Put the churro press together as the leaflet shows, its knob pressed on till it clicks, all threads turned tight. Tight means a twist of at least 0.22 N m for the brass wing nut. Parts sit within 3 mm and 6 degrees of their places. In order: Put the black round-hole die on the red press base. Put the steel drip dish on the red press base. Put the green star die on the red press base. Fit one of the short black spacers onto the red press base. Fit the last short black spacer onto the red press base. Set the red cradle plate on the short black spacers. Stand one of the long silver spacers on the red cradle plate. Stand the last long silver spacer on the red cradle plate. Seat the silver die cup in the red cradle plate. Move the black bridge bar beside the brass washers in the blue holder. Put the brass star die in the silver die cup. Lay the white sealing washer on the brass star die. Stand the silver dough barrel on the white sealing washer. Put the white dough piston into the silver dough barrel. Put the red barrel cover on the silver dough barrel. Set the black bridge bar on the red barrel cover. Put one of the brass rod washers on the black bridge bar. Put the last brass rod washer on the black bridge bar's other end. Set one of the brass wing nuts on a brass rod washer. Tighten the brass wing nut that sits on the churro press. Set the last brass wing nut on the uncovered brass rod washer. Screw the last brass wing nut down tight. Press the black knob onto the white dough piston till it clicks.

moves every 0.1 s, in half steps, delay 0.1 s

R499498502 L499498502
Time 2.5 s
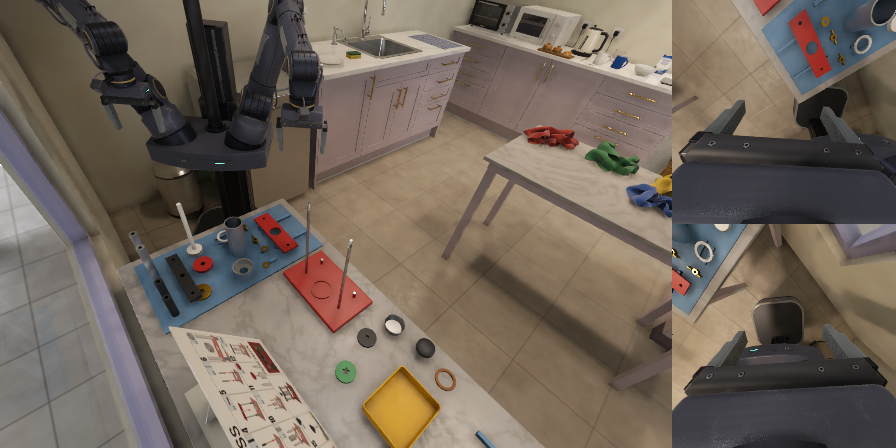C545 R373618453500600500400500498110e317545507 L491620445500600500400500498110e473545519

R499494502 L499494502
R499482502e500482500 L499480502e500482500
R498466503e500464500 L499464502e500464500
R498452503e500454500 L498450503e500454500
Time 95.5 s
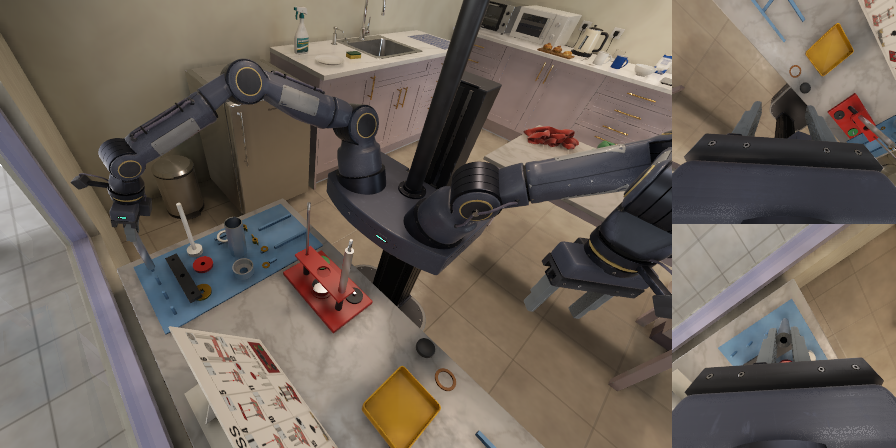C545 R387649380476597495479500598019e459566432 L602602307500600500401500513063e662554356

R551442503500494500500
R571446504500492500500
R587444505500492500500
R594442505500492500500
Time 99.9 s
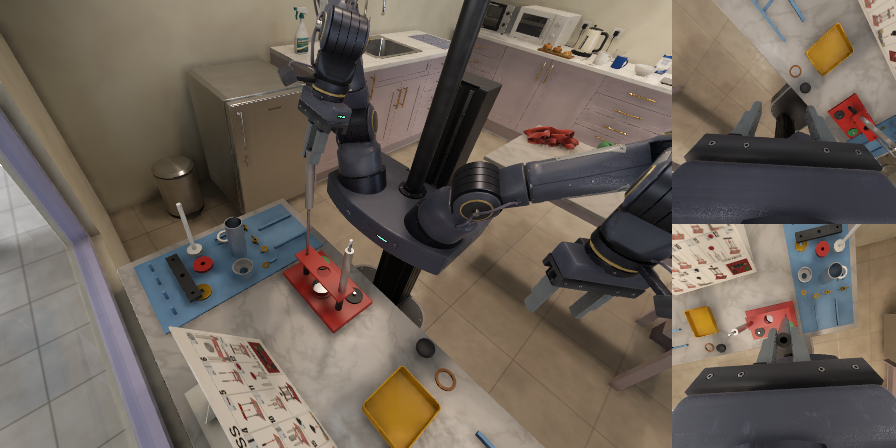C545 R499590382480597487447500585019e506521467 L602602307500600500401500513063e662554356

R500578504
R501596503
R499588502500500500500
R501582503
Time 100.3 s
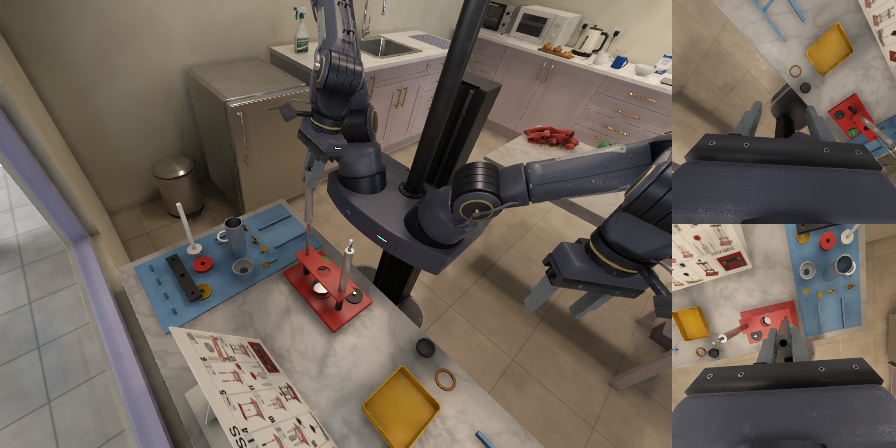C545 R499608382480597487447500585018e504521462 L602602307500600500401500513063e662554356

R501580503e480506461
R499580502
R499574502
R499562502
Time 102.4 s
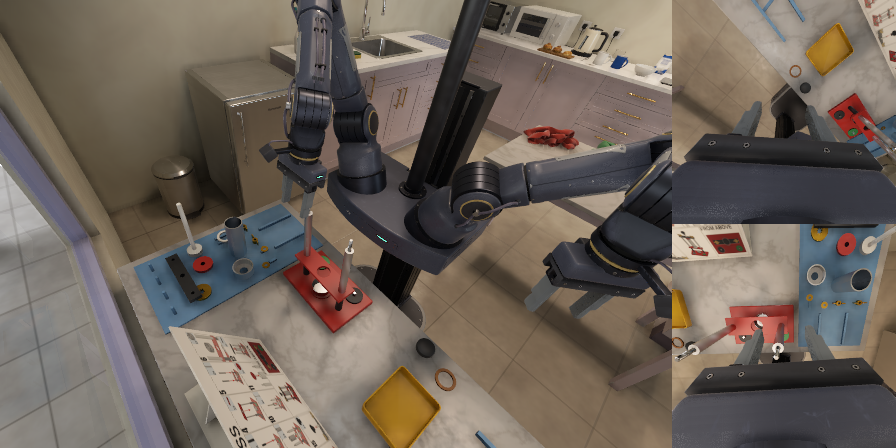C545 R488623379488599489429500570073e495525452 L602602307500600500401500513063e662554356

R436580482505478496500
R438578483505480496500
R440578489505480496500
R441580494505478496500
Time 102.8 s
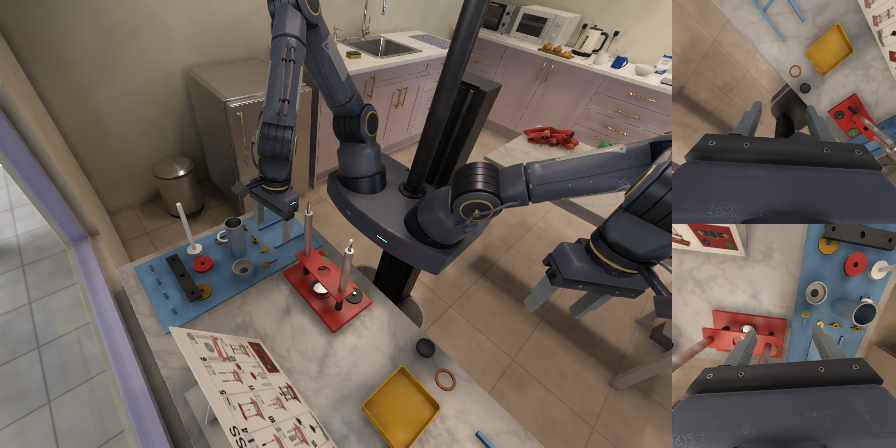C545 R475641375494599492419500558080e483534441 L602602307500600500401500513063e662554356

R442580502505478496500e440556468
R443582507506478497500e441560474
R446584515506478497500
R450582520505478498500
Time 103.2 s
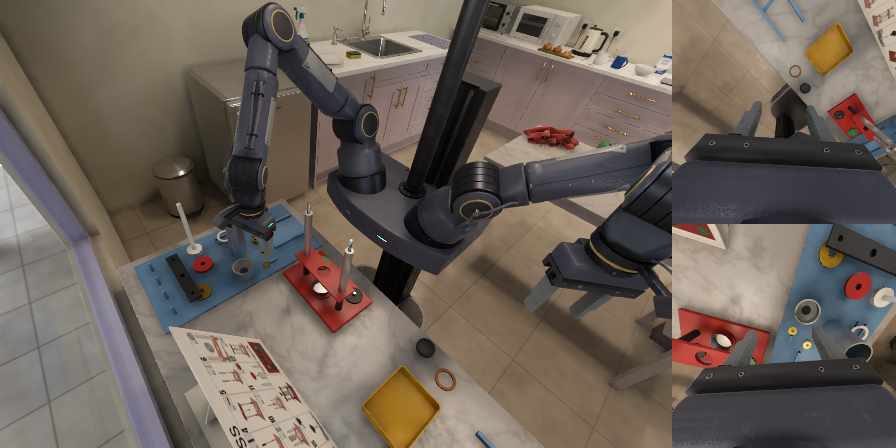C545 R462659376498600496410500544080e471546435 L602602307500600500401500513063e662554356

R453578526505480498500
R461568528505482498500
R475546525503488499500
R484528516502494501500
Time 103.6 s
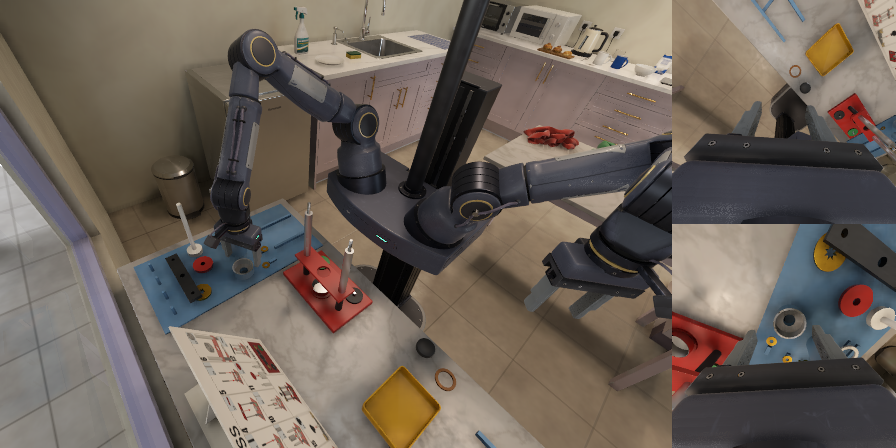C545 R454674381500600500405500532080e463557433 L602602307500600500401500513063e662554356

R493512508500498500500
hold
hold
hold
R502510501
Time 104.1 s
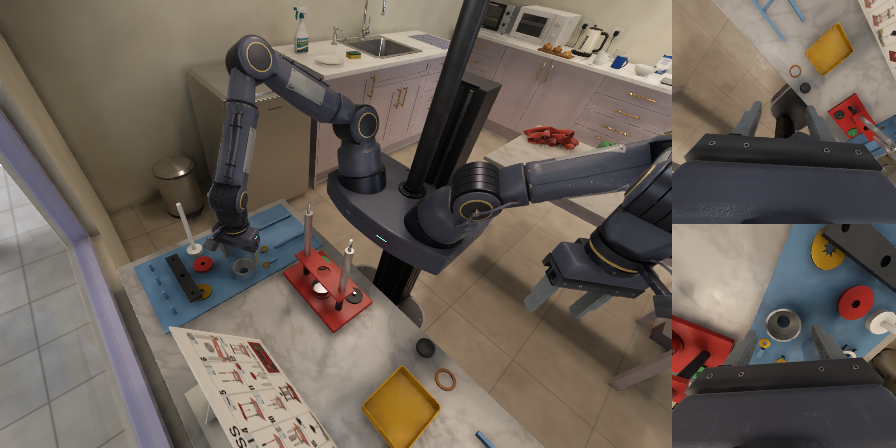C545 R453675382500600500405500531080e462558433 L602602307500600500401500513063e662554356

R501526503
R501542503
R501548503
R502538501
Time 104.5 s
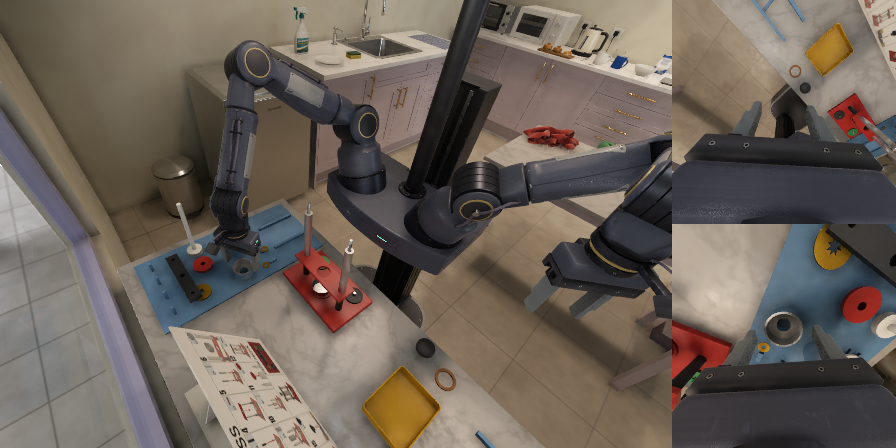C545 R453682382500600500405500531080e461563430 L602602307500600500401500513063e662554356

R502522501
hold
hold
R499500502500500500475
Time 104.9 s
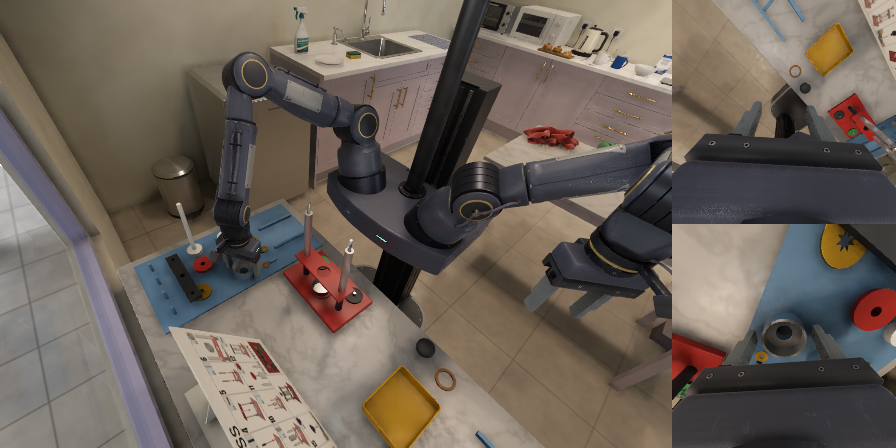C545 R453686382500600500405500531080e460565428 L602602307500600500401500513063e662554356

hold
hold
R502498501
hold
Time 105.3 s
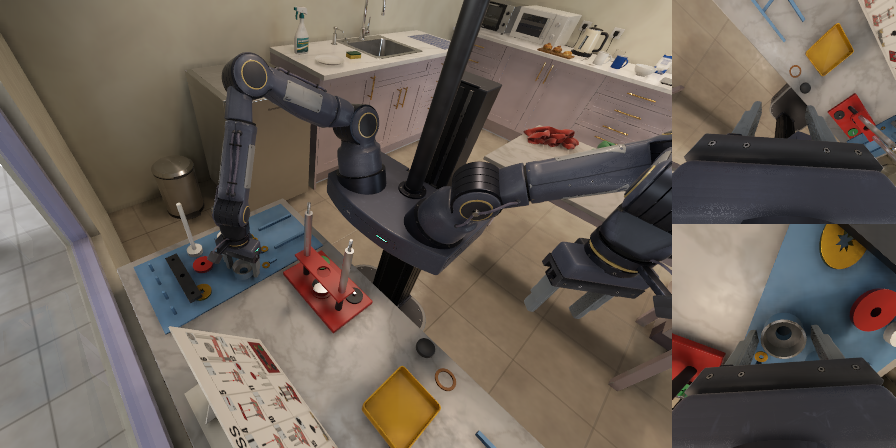C545 R453687382500600500405500531062e460565428 L602602307500600500401500513063e662554356

R501498503
R501496503
R501486503
R502472501
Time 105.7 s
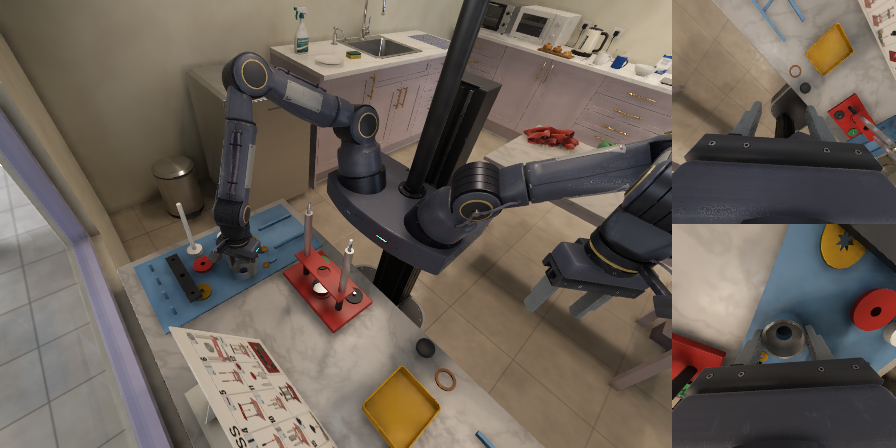C545 R454686382500600500405500531059e461564429 L602602307500600500401500513063e662554356

R511458497500498500500
R526446494500496500500e515466513
R546434487500494500500e525456509
R563428483500492500500e532450504
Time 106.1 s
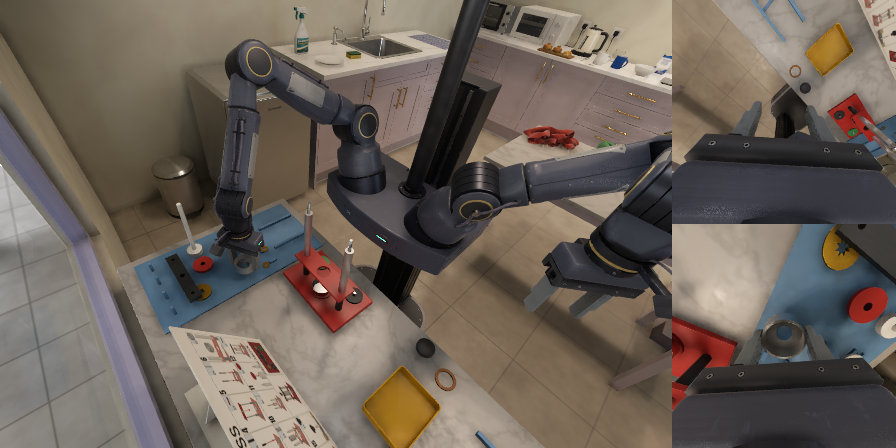C545 R459675380500600500404500528058e464557431 L602602307500600500401500513063e662554356

R571424476500492500500e537450500
R573422477500492500500
R576424476500492500500
R577428477500492500500
